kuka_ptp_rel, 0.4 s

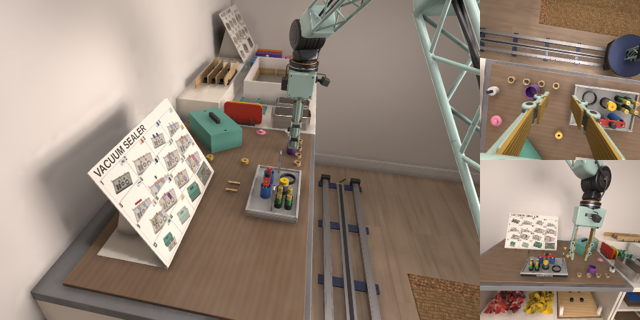R joints 64 41 84 1 57 114, 409 -772 132, 0 3 -100, -2 100 3, 58. Torso joints 69. Base. Camera 387 225 674, 17 -82 -55, -97 -22 2

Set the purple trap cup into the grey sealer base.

PTP_REL {A1 1.74, A2 6.44, A3 -12.31, A4 -0.02, A5 5.84, A6 -1.72}
